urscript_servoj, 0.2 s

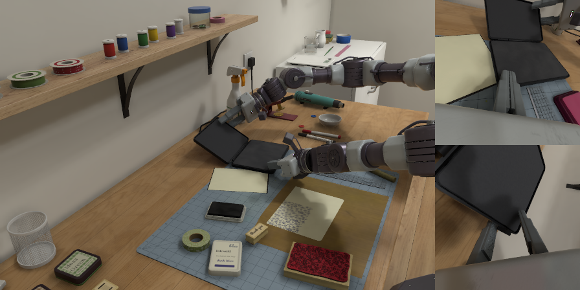R joints 35 73 -33 73 -29 5 137, 648 -583 809, 89 9 -45, 37 45 81, 43. L joints 88 -12 -120 73 -1 -21 -72, 573 -329 773, 45 -79 -43, -87 -49 -1, 0. Torso joints 541. Camera 973 650 1370, -22 -87 -45, -97 26 -3
servoj([0.6169, 1.2728, -0.5701, 1.2723, -0.5021, 0.0901, 2.3860]) # right
rq_move(150) # right
servoj([1.5328, -0.2085, -2.0900, 1.2772, -0.0214, -0.3712, -1.2651]) # left
rq_move(255) # left
set_torso([0.541])

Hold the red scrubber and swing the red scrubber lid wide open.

servoj([0.6188, 1.2483, -0.5427, 1.2551, -0.5456, 0.0360, 2.5167]) # right
servoj([1.5264, -0.2134, -2.0918, 1.2649, -0.0279, -0.3630, -1.2620]) # left
